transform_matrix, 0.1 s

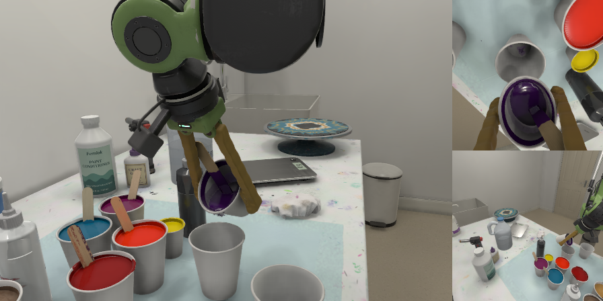R 343 441 139, 32 -29 -90, 68 74 0, 69. Camera -90 527 340, 94 -19 -29, -21 -98 -3
matrix: -0.663 0.678 0.318 0.343 0.611 0.736 -0.293 0.441 -0.432 0.000 -0.902 0.139; gripper: 0.069

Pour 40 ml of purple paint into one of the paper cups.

matrix: -0.608 0.678 0.413 0.341 0.559 0.736 -0.383 0.442 -0.564 -0.002 -0.826 0.140; gripper: 0.063
